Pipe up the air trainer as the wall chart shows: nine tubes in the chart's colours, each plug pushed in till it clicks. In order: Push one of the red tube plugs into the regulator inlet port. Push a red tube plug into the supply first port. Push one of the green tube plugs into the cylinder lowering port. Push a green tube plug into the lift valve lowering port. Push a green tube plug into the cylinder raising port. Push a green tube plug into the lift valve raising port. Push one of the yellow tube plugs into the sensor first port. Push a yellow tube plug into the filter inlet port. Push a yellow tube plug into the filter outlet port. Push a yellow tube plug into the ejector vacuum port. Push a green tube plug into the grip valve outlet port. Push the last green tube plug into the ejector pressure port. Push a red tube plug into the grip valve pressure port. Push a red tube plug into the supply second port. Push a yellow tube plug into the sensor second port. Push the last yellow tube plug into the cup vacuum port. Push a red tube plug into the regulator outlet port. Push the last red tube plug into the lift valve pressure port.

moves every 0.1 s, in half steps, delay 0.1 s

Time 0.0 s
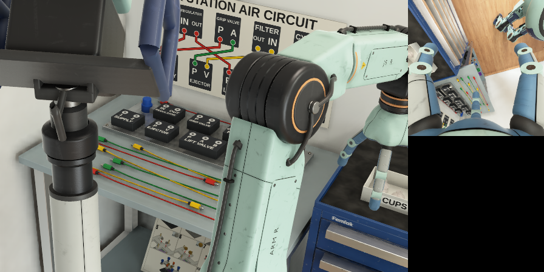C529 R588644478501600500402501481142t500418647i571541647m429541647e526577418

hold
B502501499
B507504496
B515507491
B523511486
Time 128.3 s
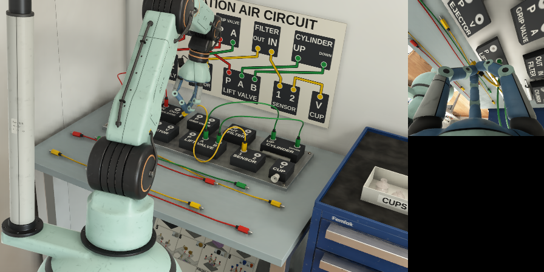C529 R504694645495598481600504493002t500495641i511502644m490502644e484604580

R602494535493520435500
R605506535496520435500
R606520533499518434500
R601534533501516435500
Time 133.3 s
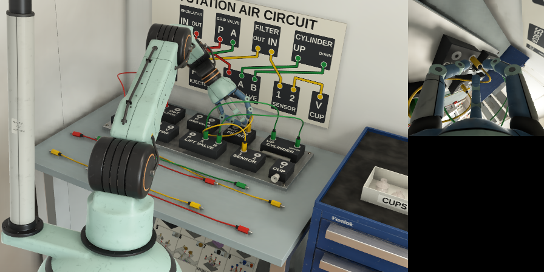C529 R539707660564572474565430469029t500478646i520511647m480511647e483630598

R411434514498494521500
R395454498497486539500
R394474481498480552500
R397490471499478558500
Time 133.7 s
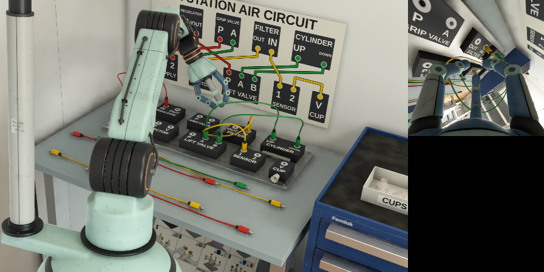C529 R520697661551583477579444476029t500478646i520511647m480512647e477621595

R395500465503478563500
R396508461508480563500
R392510456512482564500
R392512453518484563500
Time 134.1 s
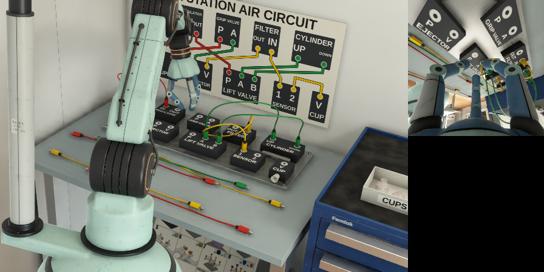C529 R493699652509599487599490492029t500478646i520511647m480512647e476603581

R388514451520490562500
R388516448522496561500
R388516448522502556500
R390516449520508552500
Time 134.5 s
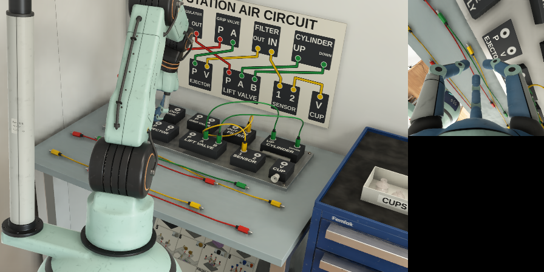C529 R470701642471596500596529499029t500478646i520511647m480512647e477595572

R396518451516514547500
R400518451514520543500
R403518454512524540500
R407520456508526534500
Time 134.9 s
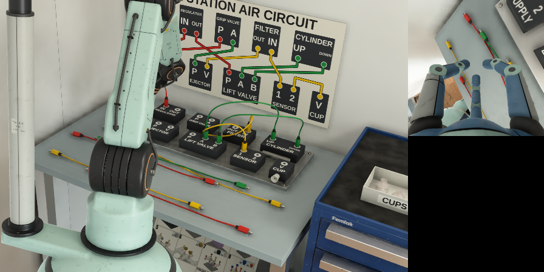C529 R446705632442580516580560494029t500478646i520511647m480511647e475590566

R413522460503526531500
R417524463501526530500
R420530465499526526500
R424536470498526521500
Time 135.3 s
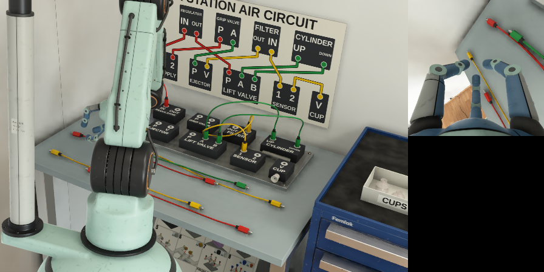C529 R424709623429563532560577481029t500478646i520511647m480511647e470591568

R430542479499522516500
R442546489499516512500
R462544499
R478536504
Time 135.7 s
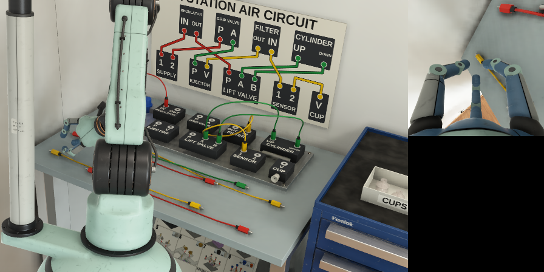C529 R411718621428557540551582474029t500478646i520511647m480511647e463598577

R489522505
hold
hold
R500500500
hold
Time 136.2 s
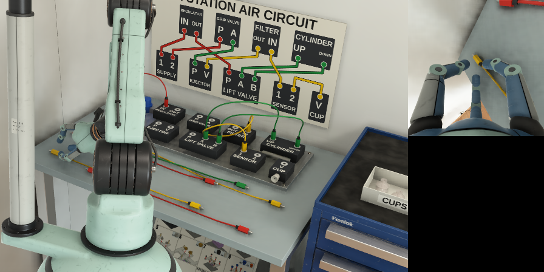C529 R410721622428557540551582474029t500478646i520511647m480512647e462601580

hold
R486506507
R474512514
R472518517499500497500
R477520513
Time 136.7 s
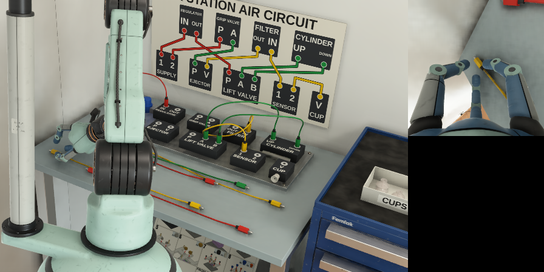C529 R406724624429558540551582473029t500478646i520511647m480512647e459603582

R486516507
R495514504t500505500i496497500m504497500
R499512502
R500512500i496499500m504499500
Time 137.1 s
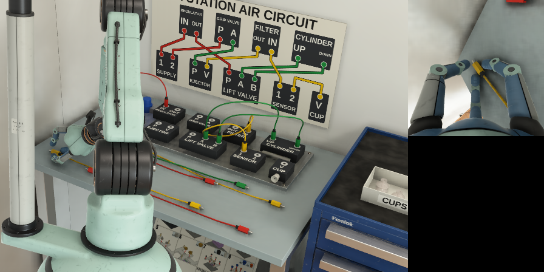C529 R404726625429558540551582474022t500481646i517508646m483507646e457606584

Rt500505500i495500500m505500500
R500506500t500502500i497502500m503502500
Rt500508496i489497495m511498495
Rt500515492i481492489m519493489
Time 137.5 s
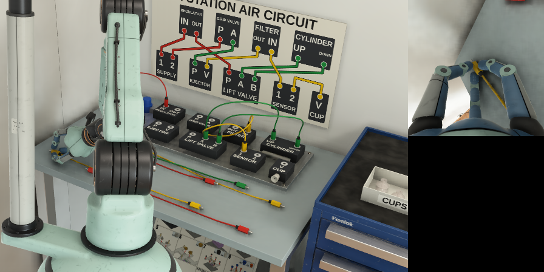C529 R404727626429558540551582474014t500485646i514505646m486504645e457606584

Rt500522486i472487480m528488480
Rt500517489i473488480m527488480
Rt500513491i474491482m526490482
Rt500513492
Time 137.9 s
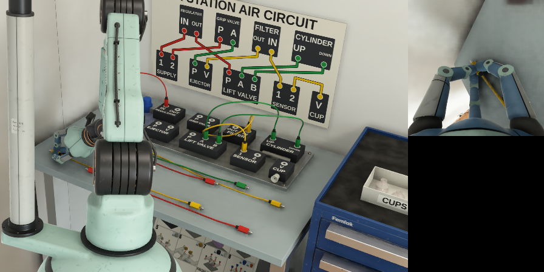C529 R404727626429558540551582474003t500494641i511501643m489501643e457606585

Rm526491482
hold
Rt500512492m526491481
R500500500
R500486500
R502466501
R515440503499496497500
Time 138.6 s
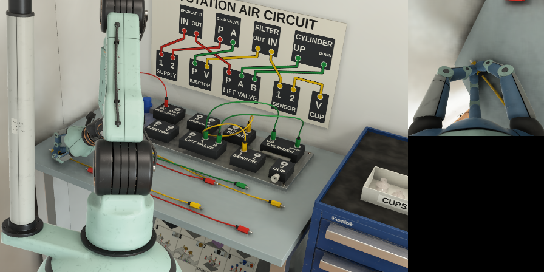C529 R404726626429558540551582473002t500494641i511501644m489502643e457605584

R530424509502490494500
R554430517502484489500
R572448525501480484500
R585464529502478479500
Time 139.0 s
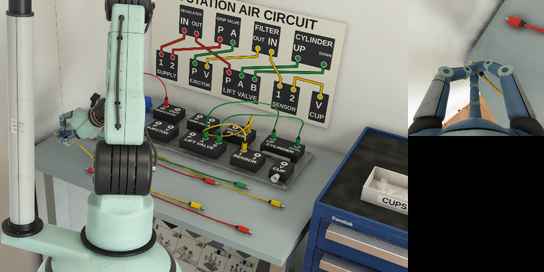C529 R412711628429562534559578479002t500495641i511501644m490502643e465593570

R588474531502476475500
R592480531501476474500
R601482533498476472500
R606484533495478468500
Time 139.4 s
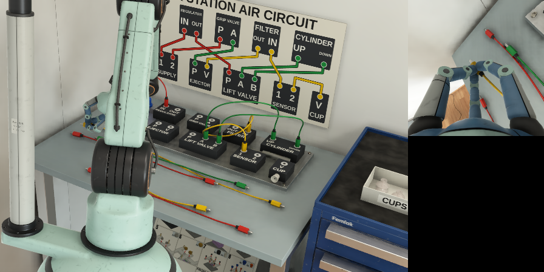C529 R430706633435572525573568491002t500495641i511501644m490502643e470591567

R609484535493480464500
R612486535487484462500
R618488537482486459500
R621490536482492456500
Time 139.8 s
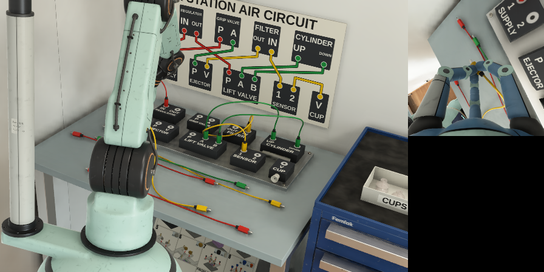C529 R454702641453587512588547499002t500495641i511501644m490502643e475592568

R618490537481496453500
R619488535479502449500
R616490536479506449500
R616492536481510446500
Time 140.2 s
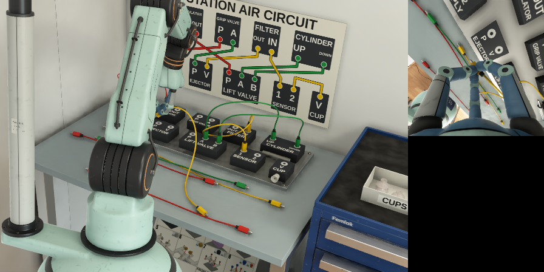C529 R482700648485599498599515497002t500495641i511501644m490502643e478597574

R616494536482514444500
R612496535484518441500
R612500535487520438500
R604506532491520438500
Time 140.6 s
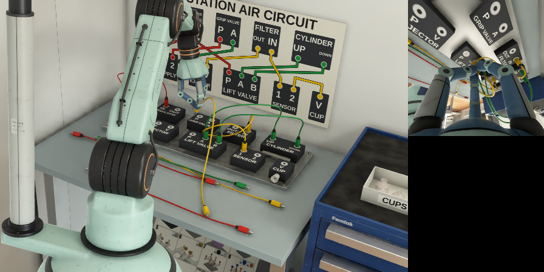C529 R512697657529594483594468485002t500495641i511501644m490502643e479612588

R598514530494520441500
R580532525498516450500
R560548519501512460500
R529546510501506477500
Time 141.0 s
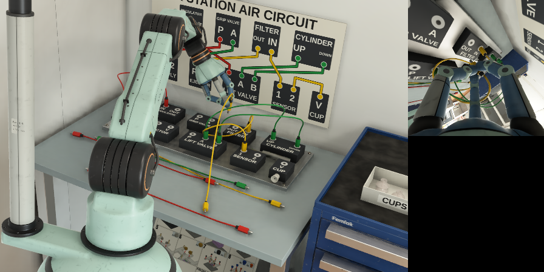C529 R531700662557578475574438475002t500495641i511502644m490502643e481626596

R506538502
R498526499
R498516499
hold
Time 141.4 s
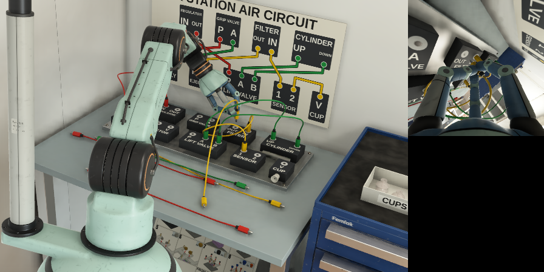C529 R535707663564572474567431473002t500495641i511502644m490502643e481633600

hold
hold
R498510499501502498500
R499520497504504498500
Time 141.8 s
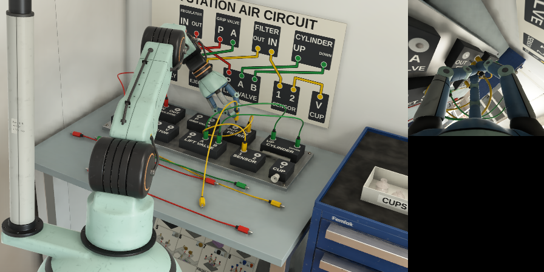C529 R535708663564572474567431473002t500495641i511502644m490502643e481633600

R499520497
R500514500
R500512500
R500512500
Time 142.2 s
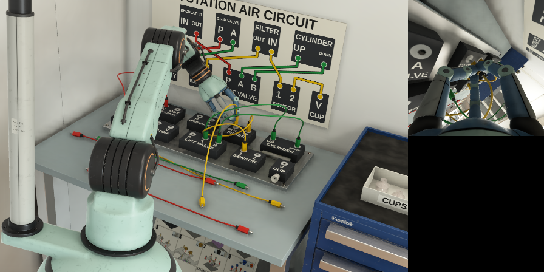C529 R535711663564572474566430471002t500495641i511502644m490502643e481635600

hold
hold
hold
hold
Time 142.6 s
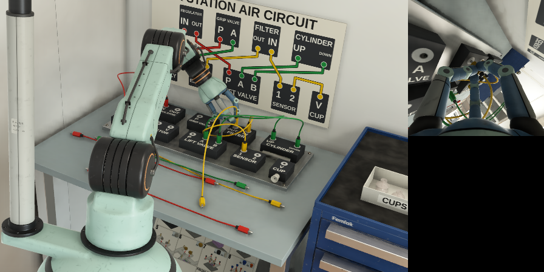C529 R535713663565572474566430471002t500495641i511502644m489502644e481635601

R500508500
R500514500
R498518499
R497518501
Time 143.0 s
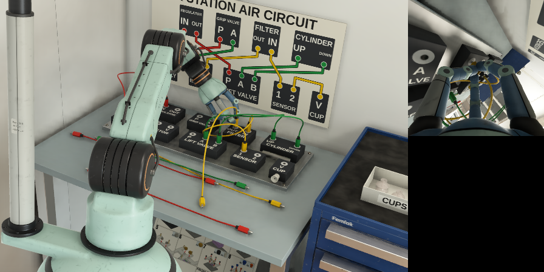C529 R535714663565572474565430471001t500496640i511502644m490502644e481636601

R499520502t500510493i474489481m525489481
R500520500
Rt500509494
hold
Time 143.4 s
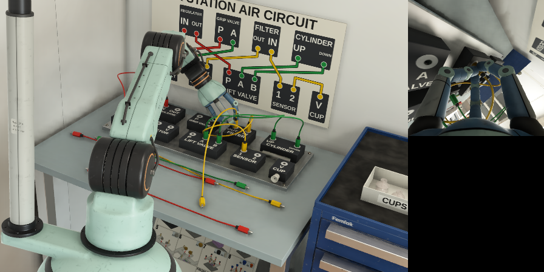C529 R535716663565571474565430470000t500498639i511504644m490504644e481637601

hold
hold
R500502500t500506496i477489483m523489484
R500494500t500496501i488496493m511496493
R498490499t500485506i503504501m497504501
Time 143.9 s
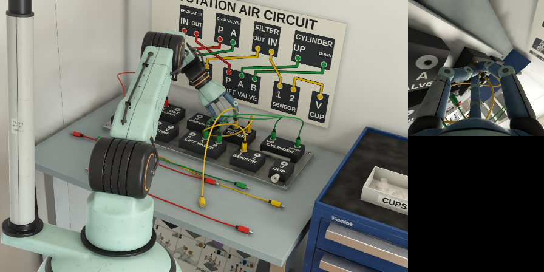C529 R535715663565572474565430471001t500497640i511503644m490503644e481637601

R498488499t500482507i508508503m491508503
Ri510510503m490510504
R500496500t500492502i509510502m491509503
Ri504504501m497503501
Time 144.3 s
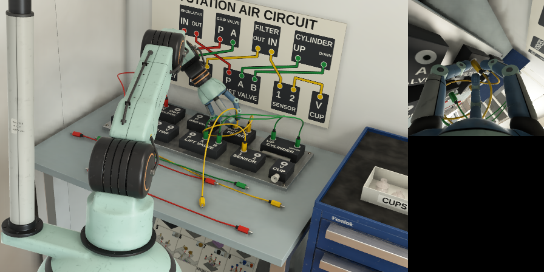C529 R534714663564572474566430471027t500480646i519511647m481511647e481636601

Ri500501500
R499498502t500497501i498498500
R489490505
R477476509i499499500
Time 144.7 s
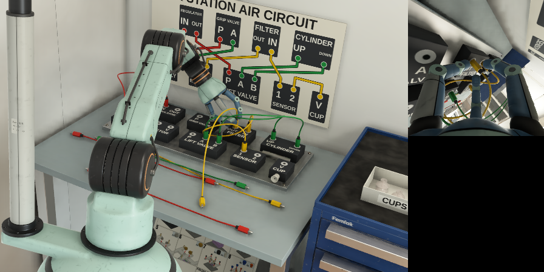C529 R534713664564572474566431471029t500477647i519511647m480512647e480636601

R456450518t500501500
R438432523497500501500t500501500
R436432502482490509500
R445444474467480521500
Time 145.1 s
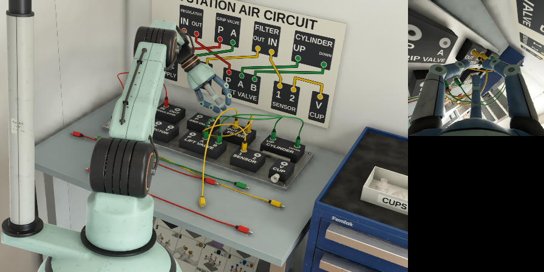C529 R522700666563572472568431477029t500478647i519511647m480512647e474633600

R459460453458474530500
R472476442453472533500
R482488437455472535500
R486494435455472537500
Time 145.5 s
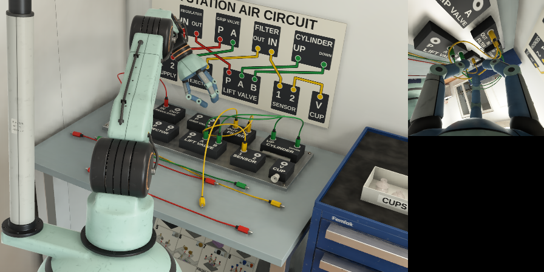C529 R515694656555574462582444508029t500478647i519511647m480512647e474626597

R488498432457472541500
R491502428459472542500
R493506428462472542500
R495508429462472545500
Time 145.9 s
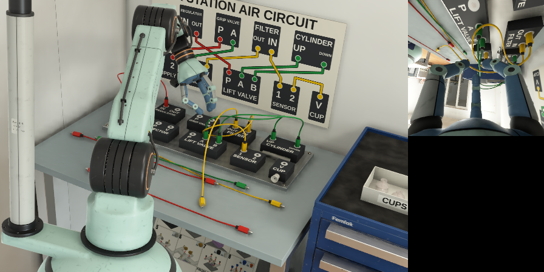C529 R512694641543575449588477541029t500478647i519511647m480512647e476618593

R495510429464474546500
R497514426466474547500
R499518424469474549500
R500522425471474550500
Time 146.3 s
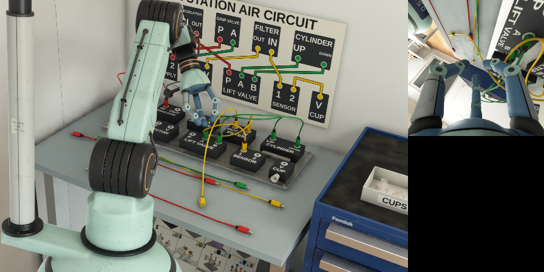C529 R511697623528572436575525561029t500478647i519511647m480512647e480611587

R501526423472474551500
R501528421474472552500
R500530418476474554500
R502536419478476553500
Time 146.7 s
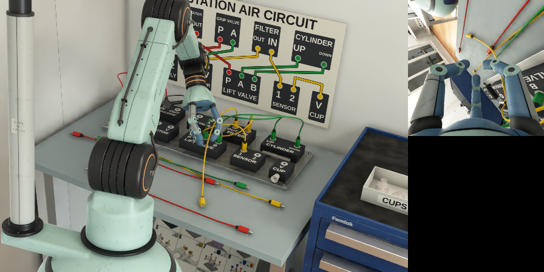C529 R511702608517567428550557565029t500478647i519511647m480512647e483609585

R501544416480476554500
R503546417482476551500
R501550423488480543500
R502554433492486533500
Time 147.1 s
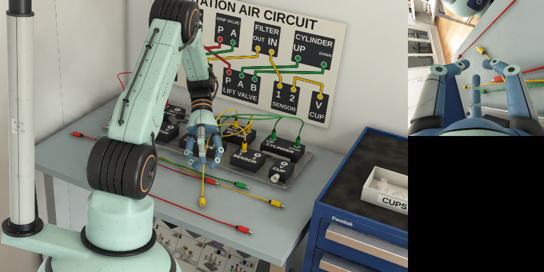C529 R511713587505560420507580560029t500478647i519511647m480512647e489610584

R502546455495494518500
R501534474
R500518490
R499508494
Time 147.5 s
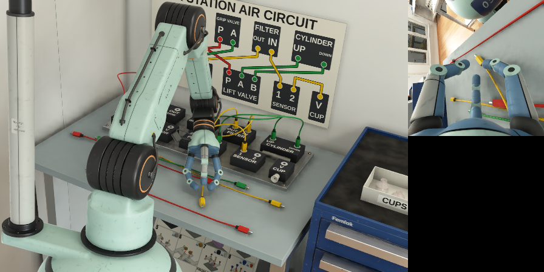C529 R511721580502558419499582558029t500478647i519511647m480512647e492613586

hold
hold
hold
R498506489
R497514476500498500500
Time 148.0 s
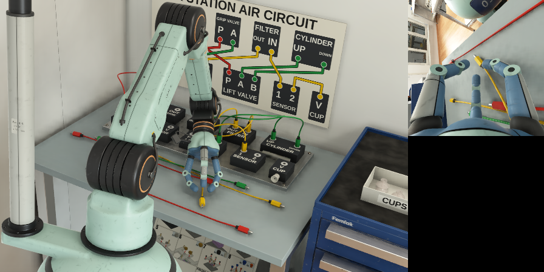C529 R511721580503558419499581558029t500478647i519511647m480512647e492613586

R498518474
R497520479
R499518487
R501514496t500506500i495497500m505497500
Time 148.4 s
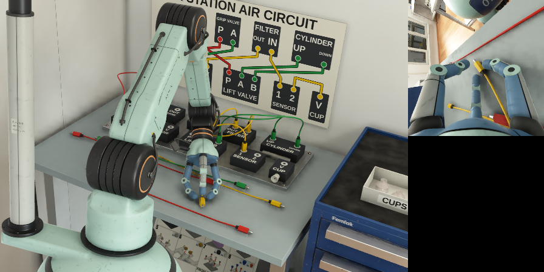C529 R511725575503558419498581558029t500478647i519511647m480512647e492614586

R501512498
R501512498t500506500m505499500
R500510500t500501499i499502500m502502500
R500506500t500507497i492499497m508499497
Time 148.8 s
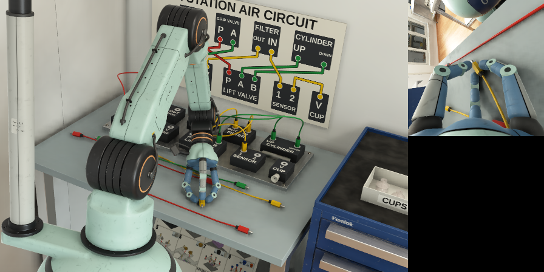C529 R511727574503558419498581558016t500483647i515505646m485505646e493615587

Rt500512494i485495492m516496492
Rt500520490i476490485m524491485
Rt500519488i472488480m528488480
Rt500516490i474491482
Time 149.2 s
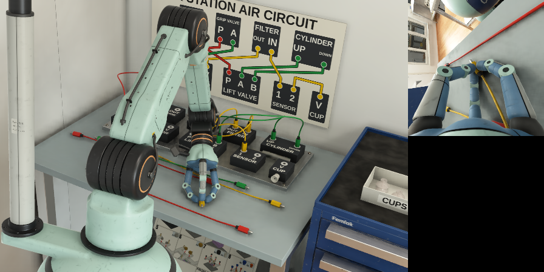C529 R511728574503558419498581558004t500492643i511501643m489501644e493616587

hold
Rt500514491m526491482
hold
Ri473491481
hold
R500494500
R500478500
R501454513503498495500
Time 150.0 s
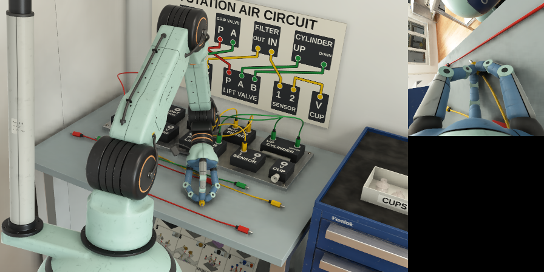C529 R511726574503558419498581558002t500494642i511501644m489502644e492614586

R503432538512496486500
R501426566521500473500
R494432588525508459500
R486446595528516449500
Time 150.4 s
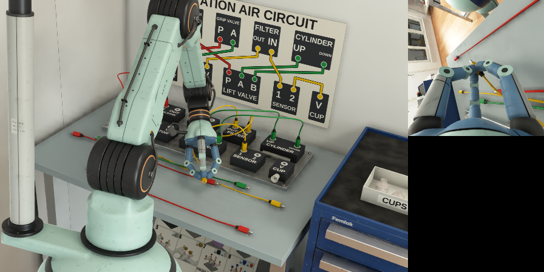C529 R511711588515567428514571569002t500495642i511501644m489502644e485603579

R481458591529524447500
R477466584529528450500
R475470580529530450500
R473476576531532451500
